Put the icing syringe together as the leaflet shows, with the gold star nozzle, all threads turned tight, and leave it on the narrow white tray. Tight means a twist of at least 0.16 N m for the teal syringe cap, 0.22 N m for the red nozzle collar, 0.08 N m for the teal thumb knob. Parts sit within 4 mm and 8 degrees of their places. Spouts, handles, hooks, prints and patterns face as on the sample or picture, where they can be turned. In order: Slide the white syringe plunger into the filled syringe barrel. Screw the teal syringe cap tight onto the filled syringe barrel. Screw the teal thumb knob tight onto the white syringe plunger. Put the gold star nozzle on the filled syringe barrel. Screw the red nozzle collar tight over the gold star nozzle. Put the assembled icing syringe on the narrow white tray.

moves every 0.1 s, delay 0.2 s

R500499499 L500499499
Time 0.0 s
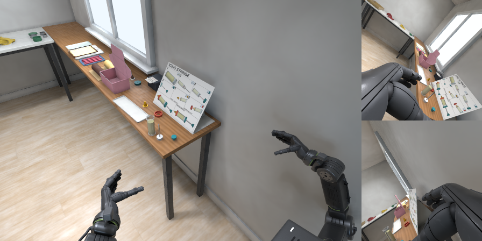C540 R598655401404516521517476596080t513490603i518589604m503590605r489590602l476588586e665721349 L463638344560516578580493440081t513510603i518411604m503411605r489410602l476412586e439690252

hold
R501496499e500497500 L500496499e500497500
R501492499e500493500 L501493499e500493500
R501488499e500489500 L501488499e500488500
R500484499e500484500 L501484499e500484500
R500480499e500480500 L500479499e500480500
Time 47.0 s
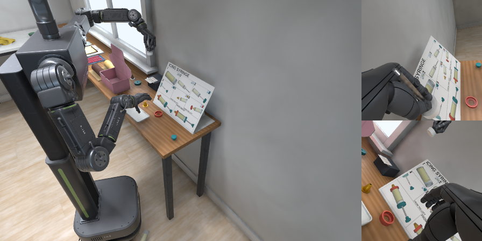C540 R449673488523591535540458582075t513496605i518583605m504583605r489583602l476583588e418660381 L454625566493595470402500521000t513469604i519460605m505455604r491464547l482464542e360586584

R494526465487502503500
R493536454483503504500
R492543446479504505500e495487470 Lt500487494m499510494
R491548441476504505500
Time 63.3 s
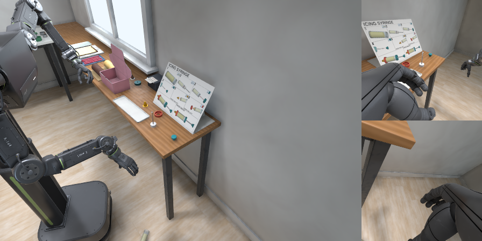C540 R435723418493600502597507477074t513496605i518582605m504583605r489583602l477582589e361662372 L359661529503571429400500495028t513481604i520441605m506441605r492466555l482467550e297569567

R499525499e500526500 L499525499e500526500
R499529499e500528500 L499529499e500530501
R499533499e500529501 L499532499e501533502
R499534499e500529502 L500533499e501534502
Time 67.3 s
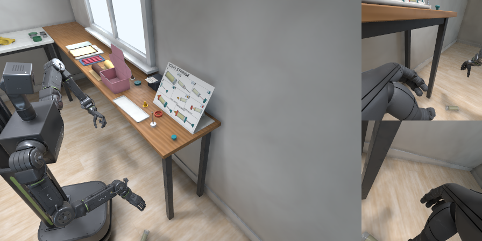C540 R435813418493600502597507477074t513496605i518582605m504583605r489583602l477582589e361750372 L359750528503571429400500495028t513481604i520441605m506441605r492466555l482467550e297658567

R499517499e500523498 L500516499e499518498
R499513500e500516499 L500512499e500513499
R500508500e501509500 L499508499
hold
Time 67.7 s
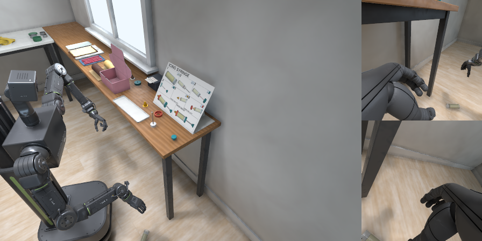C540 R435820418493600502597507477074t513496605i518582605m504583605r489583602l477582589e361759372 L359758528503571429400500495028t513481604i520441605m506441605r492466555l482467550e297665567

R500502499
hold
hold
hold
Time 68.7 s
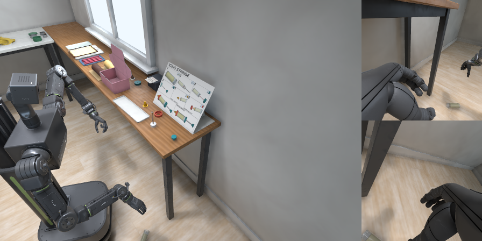C540 R435822418493600502597507477074t513496605i518582605m504583605r489583602l477582589e361761372 L359760528503571429400500495028t513481604i520441605m506441605r492466555l482467550e297668567

R499524499e500524500 L499524499e500525500
R500529500e500527501 L500529500e500529501
R500533500e500529502 L500533500e501533502
R500533500e500529502 L500532499e501533502
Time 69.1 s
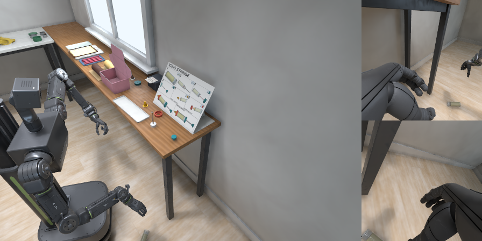C540 R435829418493600502597507477074t513496605i518582605m504583605r489583602l477582589e361767372 L359767528503571429400500495028t513481604i520441605m506441605r492466555l482467550e297674567

R500530500e500528501 L499530499e500531501
R500528499e500528500 L499527499e500528500
R500527499e500528500 L499527499e500528500
R499528499e500528500 L500527499e500528500
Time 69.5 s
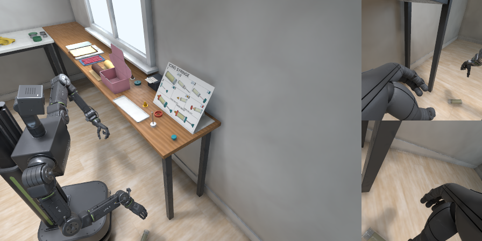C540 R435840418493600502597507477074t513496605i518582605m504583605r489583602l477582589e361776372 L359778528503570429400500495028t513481604i520441605m506441605r492466555l482467550e297684567

R499528500e500528500 L500528499e500529500
R499527500e500528500 L500527499e500528500
R500528500e500528500 L499528500e500528500
R500527499e500528500 L499527500e500527500
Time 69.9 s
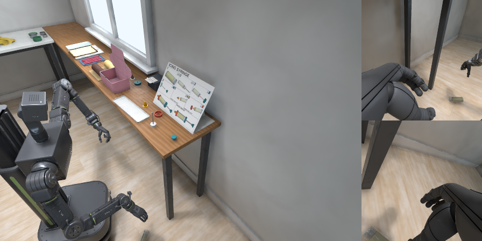C540 R435849418493600502597507477074t513496605i518582605m504583605r489583602l477582589e361785372 L359787528503571429400500495028t513481604i520441605m506441605r492466555l482467550e297693567

R500527499e500528500 L499527500e500527500
R500528499e500528500 L500527499e500528500
R500528500e500528500 L500527499e500528500
R500529500e500528500 L500528499e500529500
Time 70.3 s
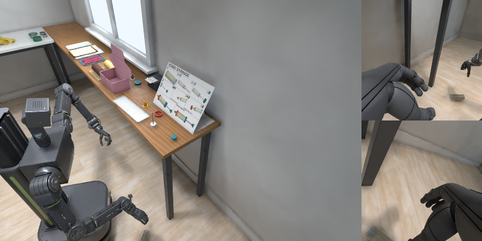C540 R435857418493600502597507477074t513496605i518582605m504583605r489583602l477582589e361794372 L359795528503571429400500495028t513481604i520441605m506441605r492466555l482467550e297702567

R500528500e500528500 L499528499e500528500
R500527500e500528500 L499527499e500528500
R500527500e500528500 L499527499e500528500
R499526500e500528500 L500526500e500527500
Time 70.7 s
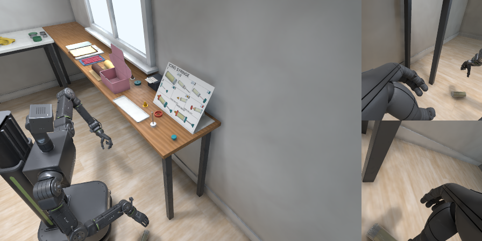C540 R435867418493600502597507477074t513496605i518582605m504583605r489583602l477582589e361803372 L359805528503571429400500495028t513481604i520441605m506441605r492466555l482467550e297711567

R499527499e500528500 L500527500e500528500
R499528499e500528500 L500528500e500528500
R500528499e500528500 L500528499e500529500
R500528500e500528500 L499527499e500528500
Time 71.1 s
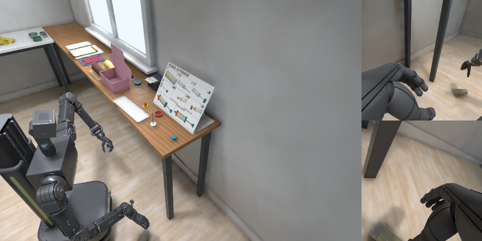C540 R435876418493600502597507477074t513496605i518582605m504583605r489583602l477582589e361812372 L359814528503571429400500495028t513481604i520441605m506441605r492466555l482467550e297720567

R500527500e500528500 L499526499e500527500
R500527500e500528500 L499526500e500527500
R500527500e500528500 L500527500e500527500
R500527500e500528500 L500527500e500528500
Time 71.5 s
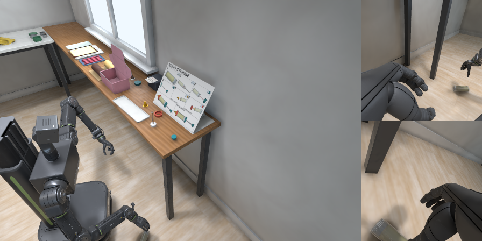C540 R435885418493600502597507477074t513496605i518582605m504583605r489583602l477582589e361821372 L358823528503571429400500495028t513481604i520441605m506441605r492466555l482467550e297729567

R500528500e500528500 L500528499e500528500
R500527500e500528500 L500527499e500528500
R500526500e500528499 L500526499e500526499
R500522500e500528498 L500522499e499523498
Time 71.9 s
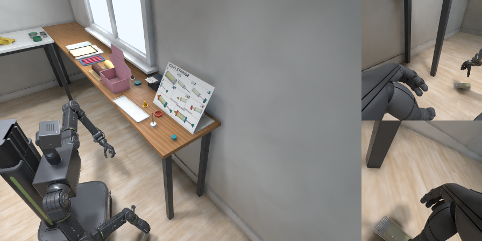C540 R435892418493600502597507477074t513496605i518582605m504583605r489583602l477582589e361830372 L359830528503571429400500495028t513481604i520441605m506441605r492466555l482467550e297738567

R500518499e500523498 L499517499e499518498
R500512499e500516498 L499512499e499513499
R500507500
L500503500
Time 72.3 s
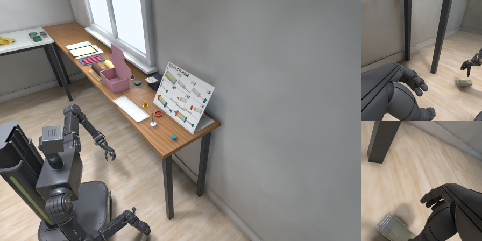C540 R435900418493600502597507477074t513496605i518582605m504583605r489583602l477582589e361839372 L359838528503571429400499495028t513481604i520441605m506441605r492466555l482467550e297746567

hold
hold
hold
R499507499i500499500m500499500r500499500l499500500
R499515498500501499500t500506501i500497500m500498500
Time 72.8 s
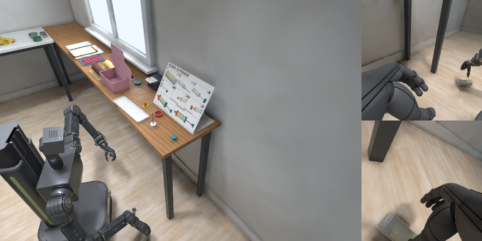C540 R435902418493600502597507477074t513496605i518582605m504583605r489583602l477582589e361841372 L359840528503571429400500495028t513481604i520441605m506441605r492466555l482467550e297747567

R498528496500502499500t500501500i500499500m500499500r500499500
R498537495500503498500t500504500i500498500m500498500
R498540496t500498499i500501500m499500500
R499539497
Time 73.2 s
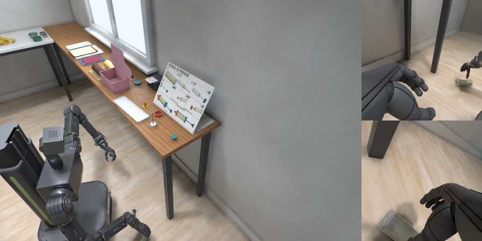C540 R435907418494600502597507476070t513498605i518580605m504582605r489583602l476581589e361841373 L359840528503571429400500495028t513481604i520441605m506441605r492466555l482467550e297747567

R499536499
R499533499i500501500
R500527500m501500500
R500521500
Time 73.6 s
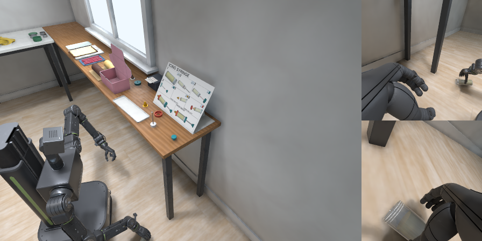C540 R435920417495600502597506475071t512497604i518581605m503582605r489582602l476581589e361843378 L359840528503571429400500495028t513481604i520441605m506441605r492466555l482467550e297747567

R500516500
R500512500l500501499
R500507500
R500503500
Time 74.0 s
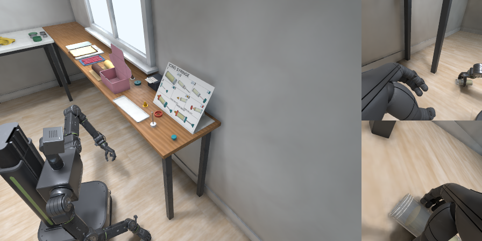C540 R435927417495600502597506475072t512497604i518582605m504582605r489582602l476581589e362843383 L359840528503571429400500495028t513481604i520441605m506441605r492466555l482467550e297747567

hold
Rt500504500i500497500m500497500r500497500l500496501
Rt500506500i500495500m500495500r500495500l500494502
Rt500506500m500495500r500495500
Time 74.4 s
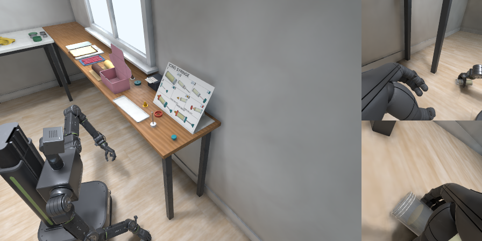C540 R435928417495600502597505475072t512497604i518582605m504582605r489582602l477579590e363843384 L359840528503571429400500495028t513481604i520441605m506441605r492466555l482467550e297747567

R500500500t500506500i500495500m500495500r500495500l499497500
Rt500506500i500495500m500495500r500495500l499499499
Rt500505500i500495500m500495500r500495500l499501499
Rt500505500i500495500m500495500r500495500l500502498
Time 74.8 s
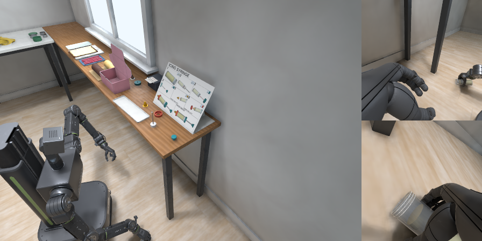C540 R435929417495600502597505475058t513504604i518575605m504575605r489576602l477569593e363843384 L359840528503571429400500495028t513481604i520441605m506441605r492466555l482467550e297747567

Rt500505500i500495500m500495500r500495500
Rt500505500i500495500m500495500r500495500
Rt500504500i500495500m500495500r500495500l499498499
Rt500504500i500495500m500495500r500495500l499495500
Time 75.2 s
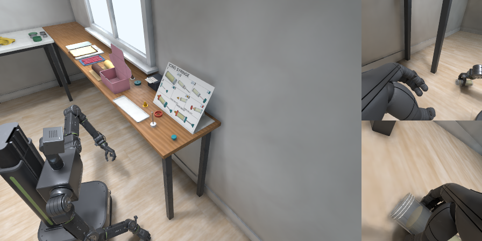C540 R435929417495600502597505475046t513511604i518569605m504569605r489570602l477570592e363843384 L359840528503571429400500495028t513481604i520441605m506441605r492466555l482467550e297747567

Rt500499500i500495500m500495500r500495500l500494500
Ri500495500m500495500r500495500l500494500
Rt500501500i500499500m499500500r501500500l500495500
Rt501517497i500495499m500499499r500499500
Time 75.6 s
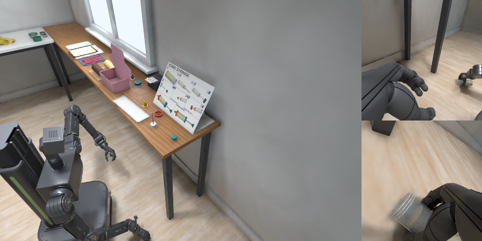C540 R435929417495600502597505475039t513512604i518563605m504563605r489564602l477564592e363843384 L359840528503571429400500495028t513481604i520441605m506441605r492466555l482467550e297747567

Rt502532492i500488497m500494498r500496499
Rt503539486i499482495m500490497l501498500
Rt502535487i499480494r500495499l501497500
Rt502535486i499478493m500488496r500494499l501496500
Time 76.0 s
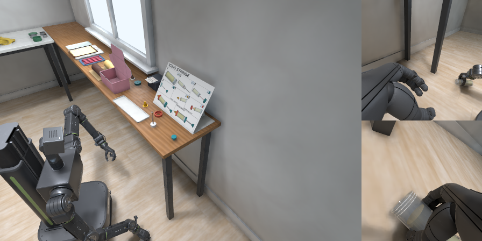C540 R435929417495600502597505475034t514516604i518563605m503563605r489563602l476562592e363843384 L359840528503571429400500495028t513481604i520441605m506441605r492466555l482467550e297747567

hold
Rt501534487m501488497
Rt500534487l502497500
hold
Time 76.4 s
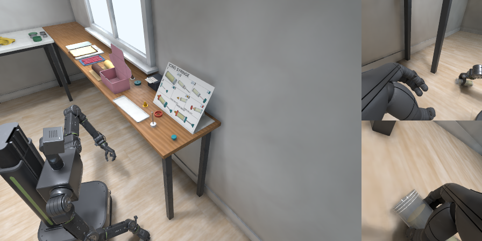C540 R435929417495600502597505475032t515518604i516563605m503562605r489562602l476561592e363843384 L359840528503571429400500495028t513481604i520441605m506441605r492466555l482467550e297747567

Rt499535486r501495499
hold
hold
Rt498535486
R501499500
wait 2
Rt497535486i501478494l502497500
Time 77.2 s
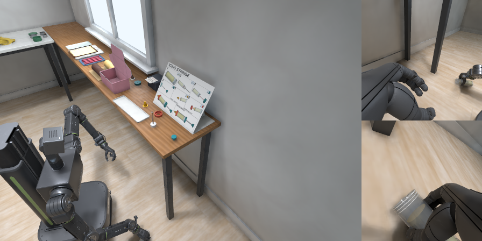C540 R435929417495600502597505475032t515517604i516562605m503562605r489562602l476561592e363843384 L359840528503571429400500495028t513481604i520441605m506441605r492466555l482467550e297747567

R500497500e502497499 L500497500
R500493500e502493499 L500493500e500494500
R500488500l502498499e502488499 L500488500e500489500
R500484500e501484500 L499484500e500484500
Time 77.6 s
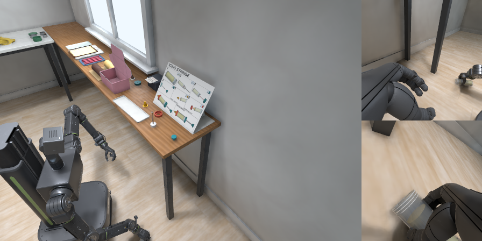C540 R435928417495600502597505475032t513517604i518562605m503562605r489562602l476562592e363843384 L359840528503571429400500495028t513481604i520441605m506441605r492466555l482467550e297747567

R500480500e501480500 L499480499e500480500
R500475500e500476500 L499476499e500476500
R500471500e500473499 L500472499e500473500
R500467500e499472498 L500468500e500469499
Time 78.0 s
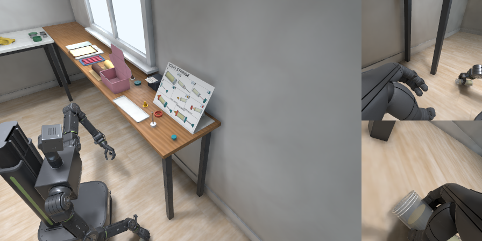C540 R435923417495600502597505475032t512517604i518562605m503562605r490563602l477563591e363838384 L358834528503571429400500495028t513481604i520441605m506441605r492466555l482467550e297743567

R500464500e498472496 L500464500e499465498
R500467500e499472498 L500466500e500467498
R500468500e499472499 L500468499e500469499
R500471500e500472500 L499471499e500472500
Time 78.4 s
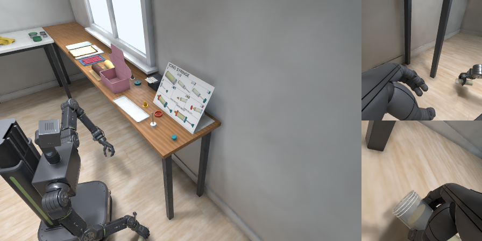C540 R435913417495600502597505475032t512517604i518562605m503562605r490563602l477563591e363830383 L359824528503571429400499495028t513481604i520441605m506441605r492466555l482467550e297733566

R500471500e500472500 L499472499e500472500
R500471500e500472500 L499472499e500472500
R500472500e501472501 L500473500e500473501
R500472500e501472501 L500472500e500473500
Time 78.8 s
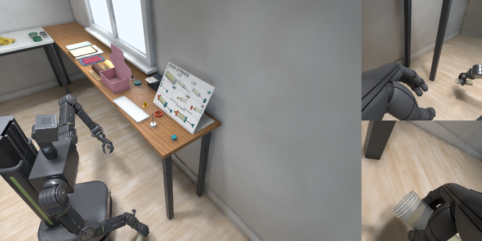C540 R435903417495600502597505475032t512517604i518562605m503562605r490563602l477563591e363821382 L359815528503571429400500495028t513481604i520441605m506441605r492466555l482467550e296723566

R500473500e501472501 L500472500e500473500
R500471500e500472500 L499471499e500472500
R500471499e500472500 L499471499e500472500
R500470499e500472499 L499470499e500471500
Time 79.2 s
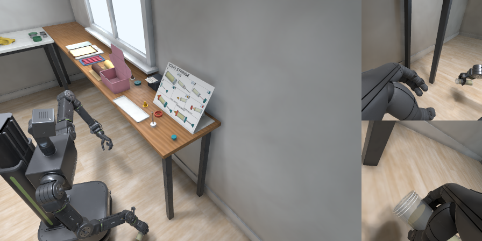C540 R435895417495600502597505475032t512517604i518562605m503562605r490563602l477563591e363812383 L359806528503571429400499495028t513481604i520441605m506441605r492466555l482467550e296715566

R500471499e500472500 L500471499e500472500
R500471500e500472500 L500472499e500473500
R500472500e500472501 L500473499e500473501
R499472500e501472501 L499473500e500473501
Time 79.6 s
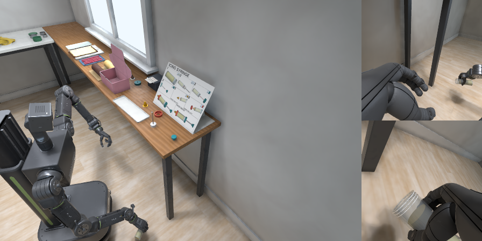C540 R435885417495600502597505475032t512517604i518562605m503562605r490563602l477563591e363803382 L359797528503571429400500495028t513481604i520441605m506441605r492466555l482467550e296705566

R500471500e500471500 L499471500e500471500
R500471500t501535486i499480494l501496500e500471500 L499471500e500471500
R500471500e501472500 L500471499e500472500
R500470500e500472500 L500470499e500471500
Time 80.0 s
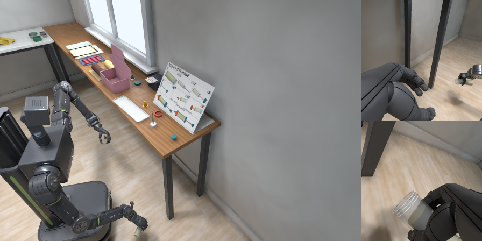C540 R435876417495600502597505475032t512517604i518562605m503562605r490563602l477563591e363794383 L358788528503571429400500495028t513481604i520441605m506441605r492466555l482467550e296697566

R500471500e500472500 L500471499e500472500
R500472499e500472500 L499472499e500472500
R499472499e500472500 L499472499e500472500
R499472500e500472501 L499472499e500473500
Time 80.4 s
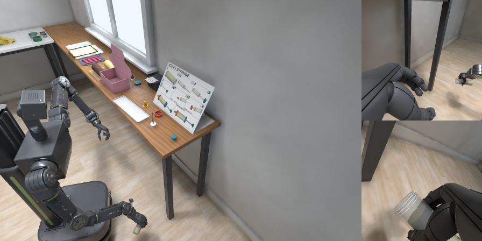C540 R435867417495600502597505475032t512517604i517562605m503562605r490563602l476563592e363785382 L359779528503571429400500495028t513481604i520441605m506441605r492466555l482467550e296687566

R499471500e500472500 L500471499e500472500
R500471500e500472500 L500471499e500472500
R500471499e500472500 L500471500e500472500
R500471499e501472500 L499471500e500472500
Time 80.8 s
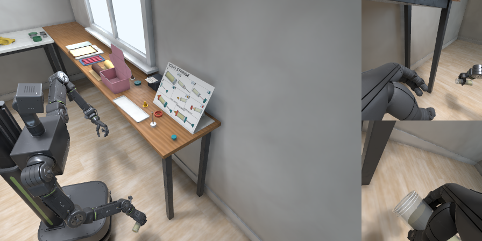C540 R435859417495600502597505475032t512517604i517562605m503562605r490563602l476563592e363776383 L359770528503571429400500495028t513481604i520441605m506441605r492466555l482467550e296678566

R500470499e500472500 L499471499e500472500
R500471500e501472501 L499472499e500473500
R500472500e501472501 L500472499e500473500
R500472500e501472501 L500471499e500472500
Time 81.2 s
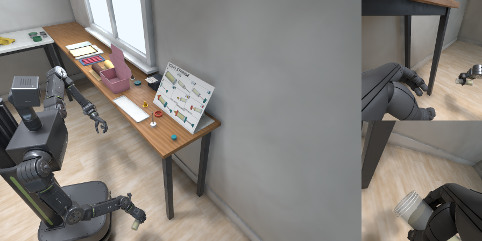C540 R435849417495600502597505475032t512517604i517562605m503562605r490563602l476563592e363767382 L359761528503571429400500495028t513481604i520441605m506441605r492466555l482467550e296669566

R500471500e500472500 L500471499e501472500
R500471500e500472500 L499471499e500472500
R499471499e500472500 L499472499e500472500
R499473499e501472501 L499473499e500474501
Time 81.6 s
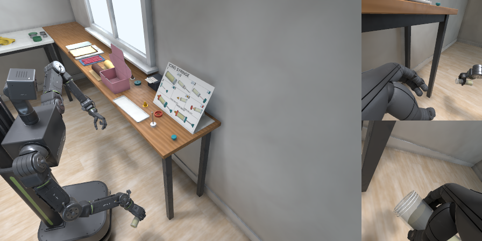C540 R435840417495600502597505475032t512517604i517562605m503562605r490563602l476563592e363758383 L359752528503571429400500495028t513481604i520441605m506441605r492466555l482467550e296660566

R499476499e502472503 L499476499e501476502
R500480500e503474505 L499480499e501480502
R500484500e502480504 L500484499e501485502
R500488500e501487502 L500488500e500489501
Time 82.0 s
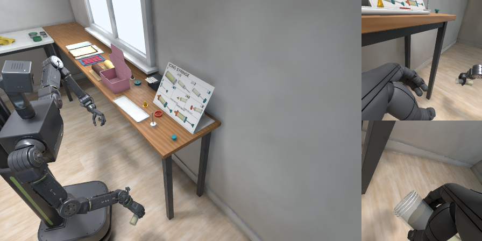C540 R435832417495600502597505475032t512517604i517562605m503562605r490563602l476563592e363749383 L359743528503571429400500495028t513481604i520441605m506441605r492466555l482467550e296652566

Re500493500 Le500493500
L499496499
hold
hold
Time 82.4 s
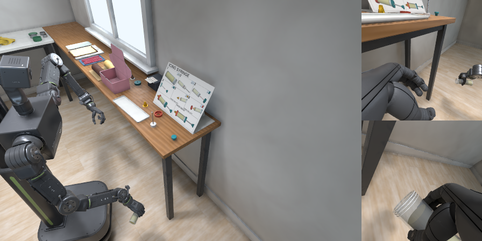C540 R435829417495600502597505475032t512517604i517562605m503562605r490563602l476563592e363743384 L359740528503571429400500495028t513481604i520441605m506441605r492466555l482467550e297648567

hold
R499498499 L499498499
R499496499 L500496499
R499492499e500493500 L500492499e500493500
R500487500e501488501 L500487499e500488500
R500482500e501481502 L499482499e500483501
